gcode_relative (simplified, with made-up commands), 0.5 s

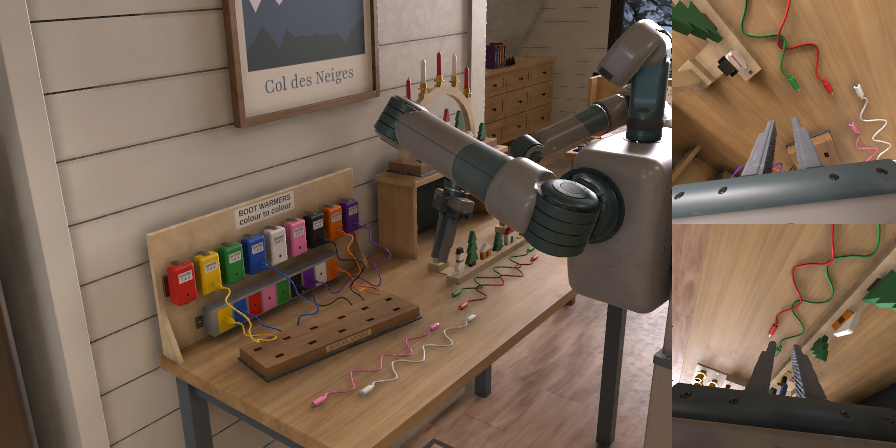R 518 -386 111, 16 -29 -94, 87 49 0, 26. L 564 -56 112, 10 24 -96, -92 38 0, 26. Base. Camera -513 1241 784, 71 -62 -32, -67 -74 -5

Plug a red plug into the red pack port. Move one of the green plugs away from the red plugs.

T1 G91 G1 X-6.1 Y-22.8 Z-35.3 A3.1 B1.4 C-13.4 S26.4
T2 G91 G1 X-27.5 Y-19.9 Z-35.3 A-0.2 B0.0 C17.5 S25.7
